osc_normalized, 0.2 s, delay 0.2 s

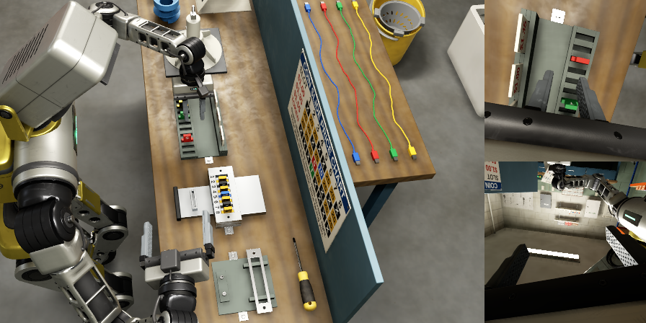R 300 -255 1195, 11 99 -7, -94 8 -33, 110. L 400 213 906, 0 -31 -95, -100 2 -1, 34. Base. Camera 269 -711 2166, 16 51 -85, 98 -18 8

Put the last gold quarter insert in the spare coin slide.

[0.000, 0.000, 0.000, 0.000, 0.000, 0.000, -1.00, -0.054, 0.207, -0.079, 0.000, 0.000, 0.000, 0.38, 0.000, 0.000, 0.000]
